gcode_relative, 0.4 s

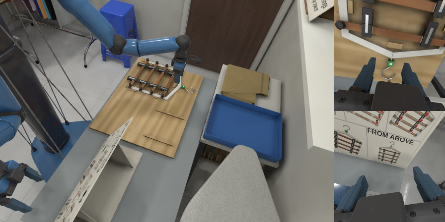R 345 -427 176, 48 4 -88, 38 -91 17, 94. L 602 380 94, 5 1 -100, 1 100 1, 54. Base. Camera 770 -510 920, -14 60 -78, 94 33 8

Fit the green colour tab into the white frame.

T2 G91 G1 X-79.6 Y-25.3 Z54.7 A2.3 B-6.7 C-0.1 S90.2
